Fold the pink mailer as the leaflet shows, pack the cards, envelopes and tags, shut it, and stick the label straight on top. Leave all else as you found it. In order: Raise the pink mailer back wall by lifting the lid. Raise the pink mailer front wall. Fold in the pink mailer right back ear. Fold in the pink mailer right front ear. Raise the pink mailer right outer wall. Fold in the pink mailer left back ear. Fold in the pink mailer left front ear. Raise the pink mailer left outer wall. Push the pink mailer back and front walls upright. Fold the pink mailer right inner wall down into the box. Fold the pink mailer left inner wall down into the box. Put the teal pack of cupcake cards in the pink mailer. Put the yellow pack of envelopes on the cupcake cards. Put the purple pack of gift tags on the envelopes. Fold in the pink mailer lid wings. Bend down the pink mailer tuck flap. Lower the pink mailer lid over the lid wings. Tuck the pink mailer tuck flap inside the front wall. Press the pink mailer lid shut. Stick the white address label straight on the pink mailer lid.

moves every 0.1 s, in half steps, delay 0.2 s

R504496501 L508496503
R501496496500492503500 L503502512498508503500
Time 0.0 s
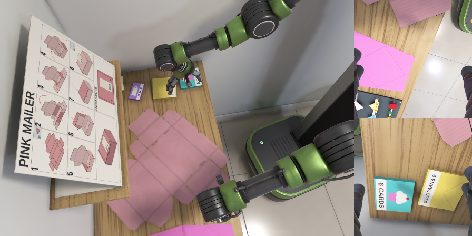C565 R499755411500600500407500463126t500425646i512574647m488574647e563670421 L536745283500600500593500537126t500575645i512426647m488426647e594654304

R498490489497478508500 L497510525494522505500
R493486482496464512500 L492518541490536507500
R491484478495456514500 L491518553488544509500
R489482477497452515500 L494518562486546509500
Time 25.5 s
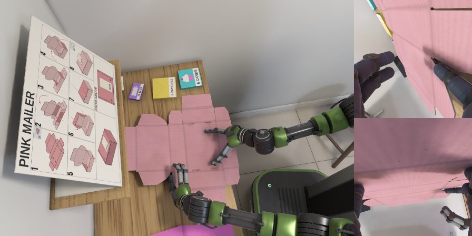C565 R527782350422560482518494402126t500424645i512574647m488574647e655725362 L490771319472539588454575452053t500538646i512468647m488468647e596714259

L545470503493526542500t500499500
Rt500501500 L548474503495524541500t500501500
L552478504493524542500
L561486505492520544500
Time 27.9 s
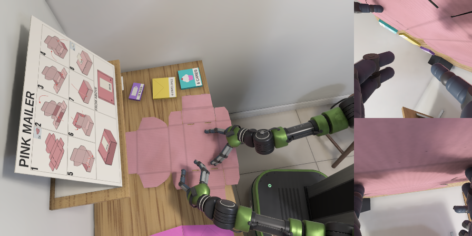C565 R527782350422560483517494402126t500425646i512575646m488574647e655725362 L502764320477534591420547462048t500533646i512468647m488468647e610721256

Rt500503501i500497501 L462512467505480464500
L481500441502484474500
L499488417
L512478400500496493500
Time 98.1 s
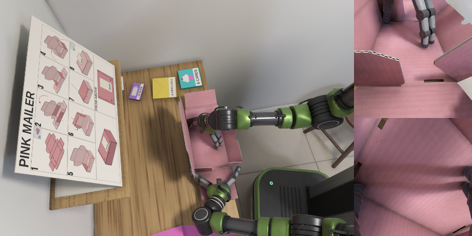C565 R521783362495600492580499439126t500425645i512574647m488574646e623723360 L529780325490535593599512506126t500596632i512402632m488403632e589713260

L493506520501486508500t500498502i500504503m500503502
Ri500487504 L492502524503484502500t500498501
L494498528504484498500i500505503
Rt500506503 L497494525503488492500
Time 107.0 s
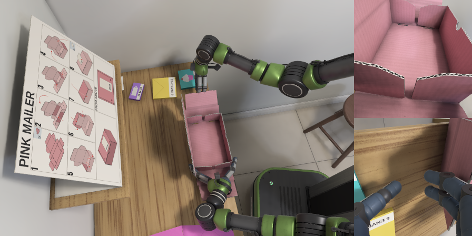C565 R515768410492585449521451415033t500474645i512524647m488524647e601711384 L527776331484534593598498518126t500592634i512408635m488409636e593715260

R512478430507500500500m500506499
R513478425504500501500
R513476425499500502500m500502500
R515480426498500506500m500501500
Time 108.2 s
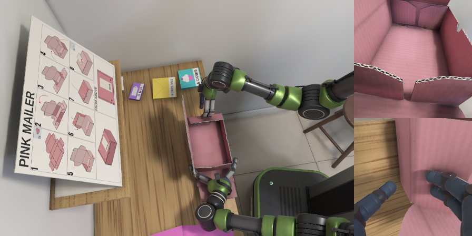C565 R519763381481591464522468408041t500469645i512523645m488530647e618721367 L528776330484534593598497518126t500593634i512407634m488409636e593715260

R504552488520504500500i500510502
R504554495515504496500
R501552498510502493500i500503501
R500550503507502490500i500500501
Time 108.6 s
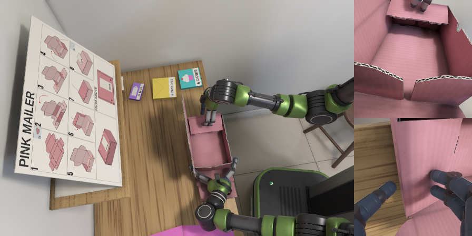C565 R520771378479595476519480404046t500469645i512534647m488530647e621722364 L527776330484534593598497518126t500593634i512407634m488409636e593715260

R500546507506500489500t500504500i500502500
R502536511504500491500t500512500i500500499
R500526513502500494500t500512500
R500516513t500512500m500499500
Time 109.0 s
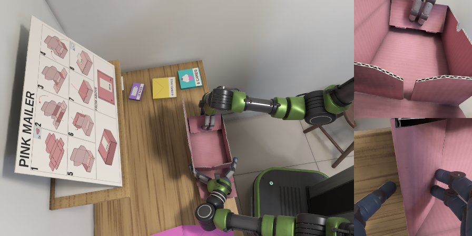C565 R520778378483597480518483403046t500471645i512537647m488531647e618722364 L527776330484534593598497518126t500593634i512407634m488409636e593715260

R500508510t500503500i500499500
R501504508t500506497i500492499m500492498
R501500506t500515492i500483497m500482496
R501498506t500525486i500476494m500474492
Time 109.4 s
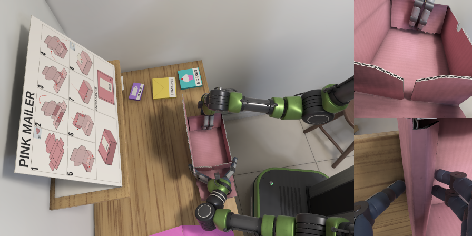C565 R520781380485597480517483403035t500482646i512536646m488531647e617721364 L527776331484534593598497518126t500593634i512407634m488409636e593715260

Rt500522488i500481495m500478494
R502494501t500523488i500482495m500478493
R502494501t500522489
R502494501
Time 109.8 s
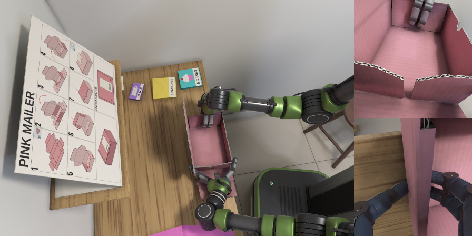C565 R520781381485597480517483403020t500488642i512526645m488524645e617721365 L527776331484534593598497518126t500593634i512407635m488409636e593715260

R502494501t500522489m500479493
R502494501
R503494500t500522489i500486496m500481494
R503494500
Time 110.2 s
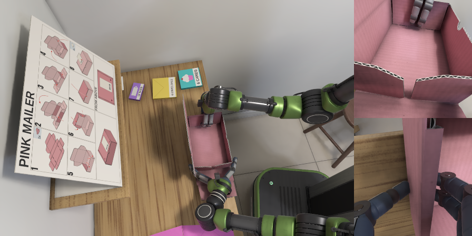C565 R520780381485597480517483403013t500490642i512521644m488520645e617721365 L527776330484534593598497518126t500593634i512407635m488409636e593715260

hold
Rt500521488i500488496m500482494
R502496497t500521489i500489497
hold
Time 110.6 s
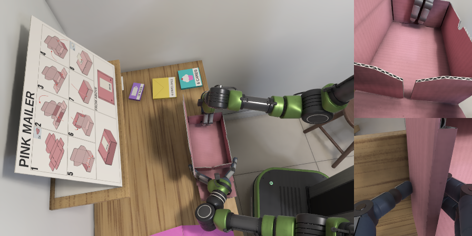C565 R520780382485597480517483403006t500493641i512516643m488515644e617721365 L527776330484534593598497518126t500593634i512407634m488409636e593715260

Rm500484494
Rt500520489i500488496m500482494
hold
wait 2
R501502496
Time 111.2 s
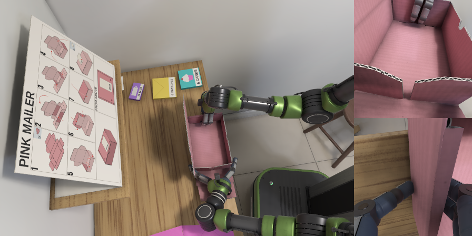C565 R520779382485597480517483403004t500494642i512515644m488514645e617721365 L527776330484534593598497518126t500593634i512406634m488409636e593715260

R501506496
R501508496
R502508497t500516492i500492497m500487495
R501506498t500506497i500497499m500495498
Rt500499500i500501500m500501500
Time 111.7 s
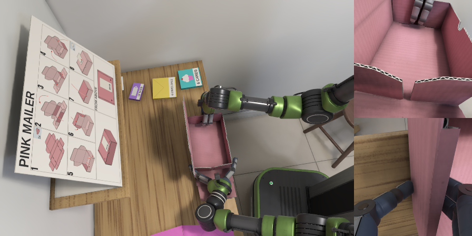C565 R520781381485597480517483403004t500494642i512515644m488514645e617721365 L527776330484534593598497518126t500593634i512406634m488409636e593715260

Rt500498500i500502500m500502500
Rt500497500i500503500m500503500
Rt500497499i500504500m500504500
Rt500488501i500507501m500507501
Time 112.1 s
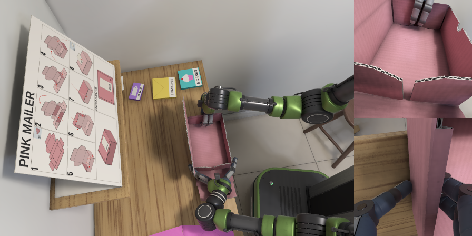C565 R520781381485597480517483403010t500491643i512517644m488517645e617721365 L527776330484534593598497518126t500593634i512407634m488409636e593715260

Rt500484502i500506502m500505501
Rt500488502i500503502
hold
Rt500499501
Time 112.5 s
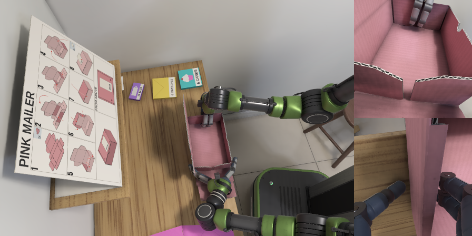C565 R520781381485597480517483403029t500477644i512524646m488522646e617721365 L527776331484534593598498518126t500593634i512407634m488409636e593715260

hold
R504498498
R505494496500502500500
R506488495500504500500
R506476495498504499500
R506464495
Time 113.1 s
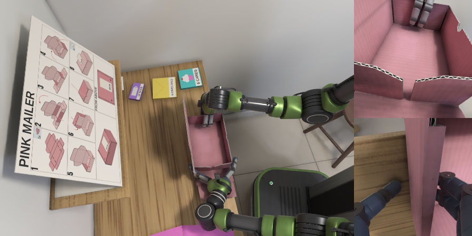C565 R520781381485597480517483403030t500476645i512523646m488522646e617721365 L527776331484534593598498518126t500593634i512407634m488409636e593715260

R504448495495502496500
R502438497496500495500
R500428500495500494500
R500428503495498494500
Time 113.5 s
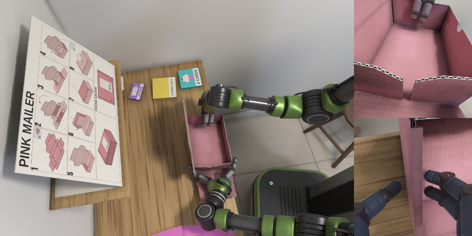C565 R521774380486597479515481403030t500476645i512523646m488522646e617721365 L527776331484534593598498518126t500593634i512407634m488409636e593715260

R500442510495500494500
R499460519495498494500
R497478528496500492500
R497488530
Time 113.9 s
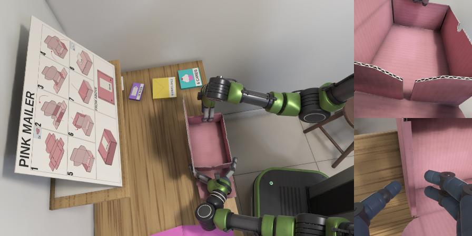C565 R520765381490597476515478404030t500476645i512523646m488522646e614720366 L527776330484534593598498518126t500593634i512407634m488409636e593715260

R498494523498500496500
hold
hold
hold
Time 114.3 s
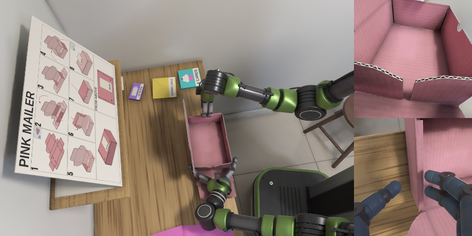C565 R520764385492596475514476404030t500476645i512523646m488522646e611719367 L527776331484534593598498518126t500593634i512407634m488409636e593715260

hold
R502502501
R502506504
R502510504
R502512504
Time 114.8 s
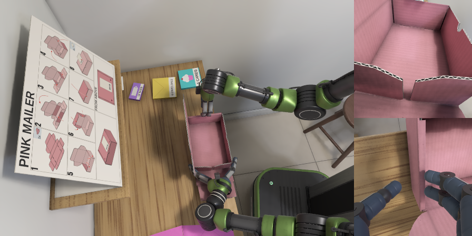C565 R520764386492596475514476404030t500476645i512523646m488522646e611719368 L527776331484534593598498518126t500593634i512407634m488409636e593715260

R500514503
R502514501
R502514501
R503516500
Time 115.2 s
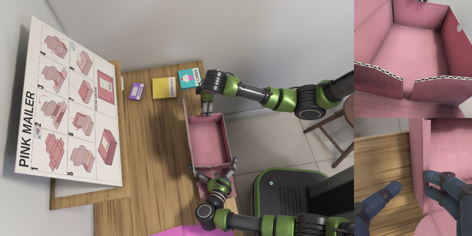C565 R520766386492596475514476404030t500476645i512524646m488522646e611719368 L527776331484534593598498518126t500593634i512407634m488409636e593715260

R503522500
R503526500i500498501
R503528500501500498500i500497501m500501501
R503532500
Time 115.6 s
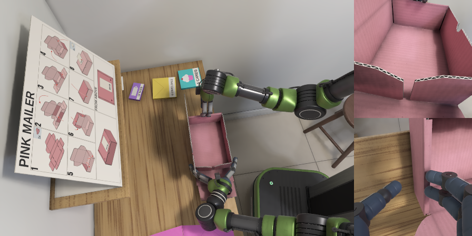C565 R520767386492596474514475404031t500476645i512525646m488523646e611719368 L528776330484534593598498518126t500592634i512408635m488409636e593714260

hold
Ri500496502 Li500502501
Ri500495502m500500502
Ri500494502
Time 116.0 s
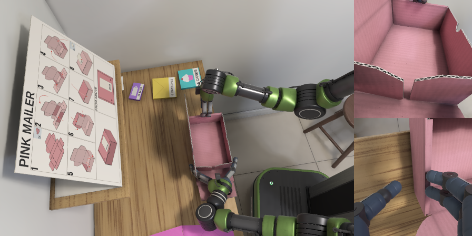C565 R520767387493596473515474405032t500476645i512526646m488523646e610718368 L528776330484534593598498518126t500592634i512408635m488409636e592714260

hold
Ri500493502
hold
Ri500492502
Ri500492501
R505524496i500491501 L499498494
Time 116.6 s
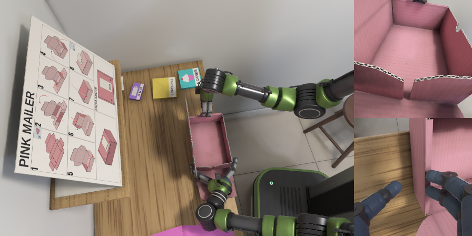C565 R520767387493596472515473405031t500476645i512525647m488523646e610718369 L528776330484534593598498518126t500592634i512408635m488409636e592714260

R505518496m500500502 L501496488
R505516496i500491501 L503492480
L505488474t500501499i500499499m500499499
R504518498i500491500 L507482463i500499499
L510476456
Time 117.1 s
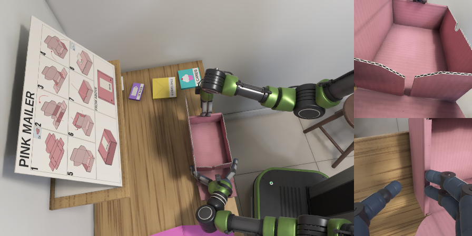C565 R520767386493596473514474405030t500476645i512524648m488522647e610718368 L528775328484534593598498518126t500592634i512409636m488409636e594716259

Ri500491499m500502500 L510472450
L506470448499500502500t500496503i500504503m500505503
L485464449496500512500t500488509i500512509m500512509
Ri500492499m500502500 L461458451493500522500
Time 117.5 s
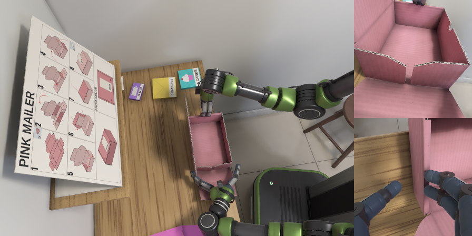C565 R520767386493596473514474404030t500476645i512523647m488522647e610718368 L529771320484534592598498518126t500592634i512409635m488409635e599718256

Rm500500499 L442452454491502533500t500490507i500512508m500511508
L433450456489502539500t500488506i500513506m500514506
Ri500493499 L433448456486502539500t500488504i500513504m500515504
L437450454486502539500t500489502i500512502m500514502
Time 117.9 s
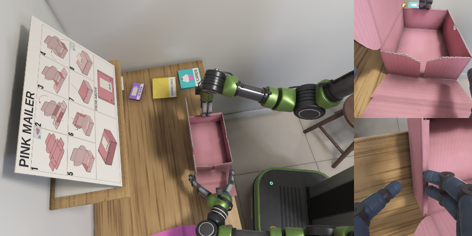C565 R520767386493596473514474404030t500476645i512523647m488523647e610718368 L522764313479535591598512517126t500579643i512422644m488422645e599718254

L443450453484502538500t500488501i500512501m500512501
L448454452481504539500t500488500i500512500m500511500
Ri500493500 L453456453480504537500t500488500i500512500m500511500
L459460455480504537500t500489500i500511500m500510500
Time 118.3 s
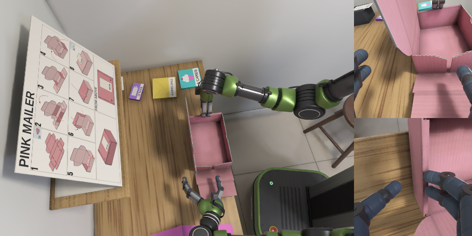C565 R520767386493596473514474404030t500476645i512523646m488523647e610718368 L513757306473537589593534514109t500564646i512438647m488439647e597717252

L467464458478504536500t500489500i500512500m500511500
L474468458477506535500t500489500i500512500m500511500
Ri500494501 L484476461475506534500t500489500i500512500m500511500
L493482465473508533500t500489500i500512500m500511500
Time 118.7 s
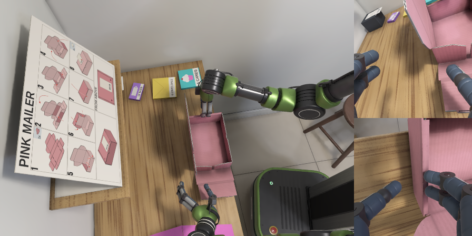C565 R520767386493596473514475404030t500476645i512523646m488523647e610718368 L507751299467541585585552507082t500551646i512452647m488451647e596717251

L504492468472510531500t500489500i500512500m500511500
L513498472471512529500t500488500i500512500m500512500
L522506477470512527500t500488500i500512500m500512500
L531514481469514525500t500488500i500512500m500513500
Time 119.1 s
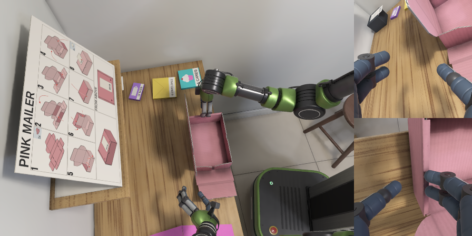C565 R520767386493596473514475404030t500476645i512523646m488523647e610718368 L506749293464547581575566495056t500538646i512465647m488464647e599718250

L541520485469516525500t500496499i500503499m500504499
L550526487469518522500t500486496i500511497m500511497
L556530489469520519500t500497499i500502499m500503499
L560532490469520519500t500488497i500509498m500510498
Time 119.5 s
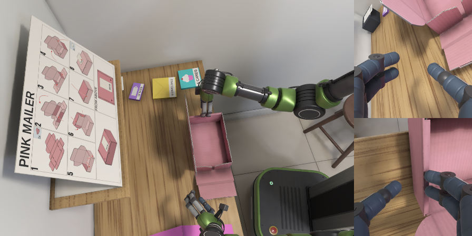C565 R520767386493596473514475404030t500476645i512523646m488523647e610718368 L512752290464554576564573478036t500527645i512475646m488474646e606721251

L563534489470522517500t500502502i500499502m500499502
L563536489470524517500t500495499i500504500m500504499
Ri500493501 L560534487469526515500t500505502i500497501m500497501
L553534485470528513500t500503501
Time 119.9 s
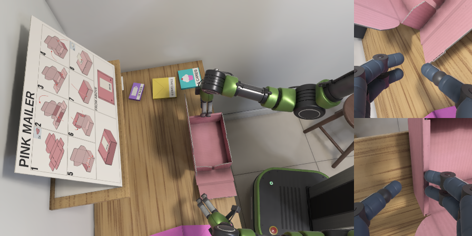C565 R520767386493596473514475404030t500476645i512523646m488523647e610718368 L521758288466563570553574460025t500521644i512479646m488479646e615724252

L546530484470528513500i500497501m500497501
Ri500492500 L537530483470530513500
L529526481470528513500
L521524481470528513500
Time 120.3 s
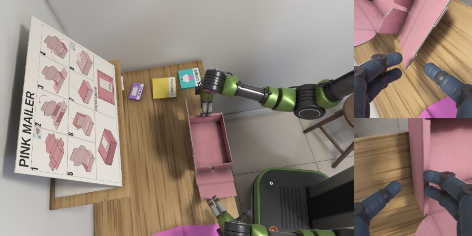C565 R520767386493596473514474404030t500476645i512523647m488523647e610718368 L529763285471571564540570441029t500524645i512477646m488478646e622725252

L511522481470526513500
L507522483470526513500
L505520486468524513500
L504518488468524513500
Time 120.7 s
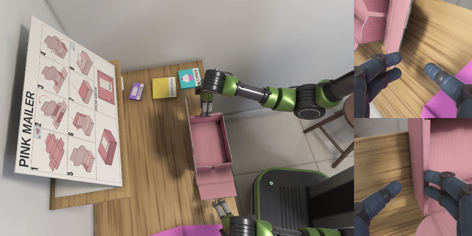C565 R520767386493596473514474404030t500476645i512523647m488523647e610718368 L531767282474578557526562426029t500524645i512477647m488478646e625725253

L504516491465522514500
L505514494465520514500
L508512496464518515500
L507510498467518515500
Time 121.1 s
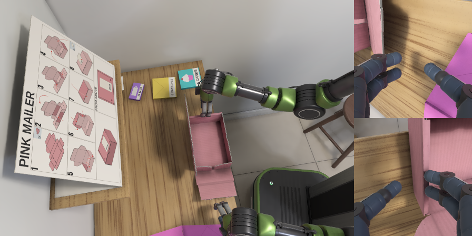C565 R520767386493596473514474404030t500476645i512523647m488523647e610718368 L532770279475585546512550414029t500524645i512477647m488478646e627726253

L506506499476514512500
hold
hold
Ri500492499
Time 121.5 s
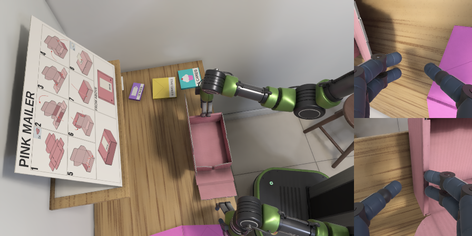C565 R520767386493596473514474404030t500476645i512523647m488523647e610718368 L533771279472589535502537407029t500524645i512477647m488478646e630726253

hold
L502500501
Ri500493500
hold
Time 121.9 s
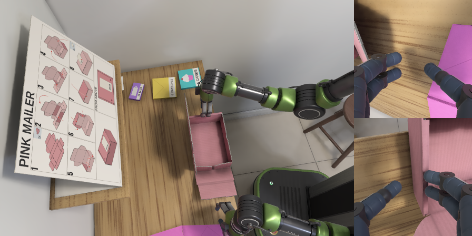C565 R520767386493596473514474404030t500476645i512523646m488523647e610718368 L533771279472589535501537407029t500524645i512477647m488478646e630726253

L502500501
L503500502
Ri500494500
hold
Ri500494501 L502500501
hold
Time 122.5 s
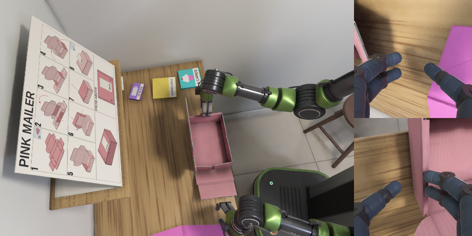C565 R520767386493596473514475404030t500476645i512523646m488523647e610718368 L533771279472589535501537407029t500524645i512477647m488478646e631726253

hold
L500518507501500496500
L498536516500500493500
L497546525500498490500
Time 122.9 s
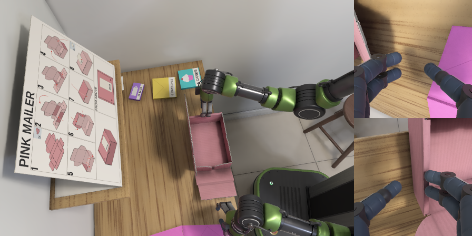C565 R520767386493596473514475404030t500476645i512524647m488523647e610718368 L533772279472589535501537407029t500524645i512477647m488478646e631726253

L497540530500498490500
L496520532501500496500
L497498535500500500500
Ri500492500 L498478536499500504500
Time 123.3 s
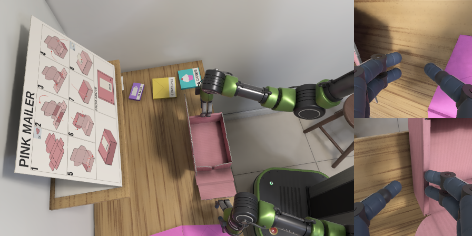C565 R520767386493596473514474404030t500476645i512524647m488523647e610718368 L533778283476591535504537407029t500524645i512477647m488478646e627726254

L497464538498500509500
L495456541498500509500
L493454542
L494456545499500504500
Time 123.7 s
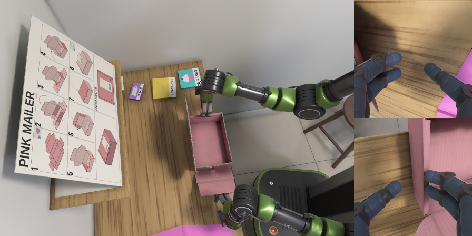C565 R520767386493596473514474404030t500476645i512523646m488523647e610718368 L532774288473590534503536407029t500524645i512477647m488478646e627725255

L494458548m500499500
L495462551
L494466552t500505500i500496500m500494500
L493472557504502501500t500508500i500493500m500490500
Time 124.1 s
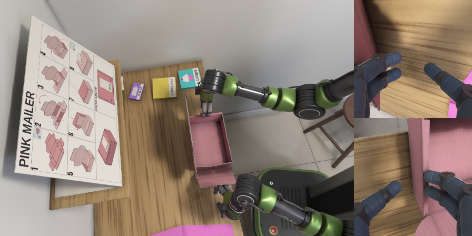C565 R520767386493596473514475404030t500476645i512523646m488523647e610718368 L531767295471590534502536407030t500524645i512477647m488477646e624725257

L490480560509502502500t500507500m500490500
L490488564514504501500m500492500
L489492569519504501500m500495500
Ri500494501 L490490570518506503500
